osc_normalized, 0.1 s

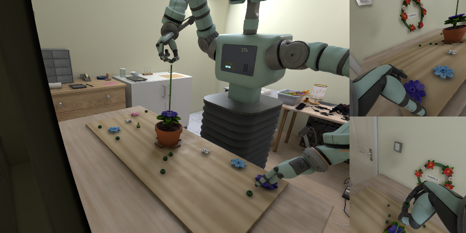R 509 35 1136, -7 49 -87, 99 14 0, 6, tips 15 26 90, 15 50 92, 5 38 54. L 403 387 847, -7 -49 -87, -99 14 0, 54, tips 13 6 105, 12 -84 105, 5 -37 62. Camera 901 557 1207, -58 -72 -37, -79 61 5

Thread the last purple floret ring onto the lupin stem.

[-0.002, 0.000, -0.018, 0.000, 0.000, 0.000, 1.00, 0.000, 0.000, 0.000, 0.000, 0.000, 0.000, 0.000, 0.000, 0.000, 0.002, -0.004, -0.013, 0.000, 0.000, 0.000, -0.33, 0.000, 0.000, 0.000, 0.000, 0.000, 0.000, 0.000, 0.000, 0.000]
